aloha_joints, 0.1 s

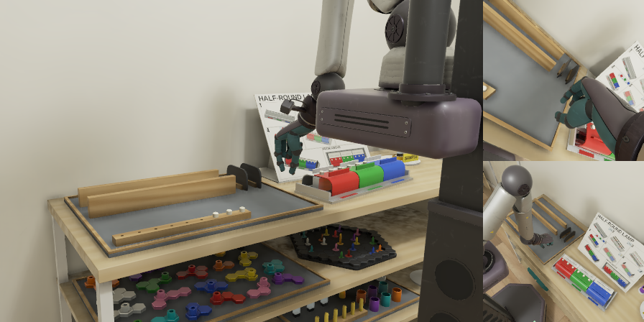R joints 15 49 9 134 -3 -39 -10, 419 -5 103, 0 0 -100, 100 4 0, 11, tips 15 29 125, 15 65 125, 6 44 74, -9 40 66, -22 39 59. Torso joints 772. Base. Camera -440 708 369, 81 -54 -22, -55 -83 1
[0.259, 0.850, 0.150, 2.342, -0.051, -0.679, -0.182, 0.11, 0.015, 0.029, 0.125, 0.015, 0.065, 0.125, 0.006, 0.044, 0.074, -0.009, 0.040, 0.066, -0.022, 0.039, 0.059, 0.772, 0.000, 0.000, 0.000]

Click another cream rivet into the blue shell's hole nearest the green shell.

[-0.015, 0.860, 0.196, 2.361, 0.280, -0.745, -0.198, 0.12, 0.015, 0.028, 0.125, 0.015, 0.065, 0.126, 0.006, 0.044, 0.073, -0.009, 0.040, 0.066, -0.021, 0.039, 0.058, 0.772, 0.000, 0.000, 0.000]
